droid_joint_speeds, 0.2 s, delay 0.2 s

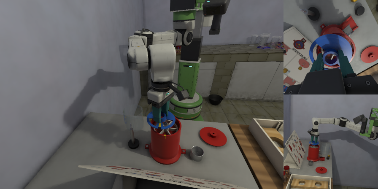R joints 24 95 -95 57 -83 89 -44, 943 85 210, 0 -1 -100, -97 23 0, 39. Torso joints 407. Base. Camera 1300 225 536, -73 -45 -51, -48 87 -7

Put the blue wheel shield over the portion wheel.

[-0.01, -0.01, -0.01, -0.01, 0.00, -0.01, 0.00, 0.69, 0.000, 0.000, 0.000, 0.00]
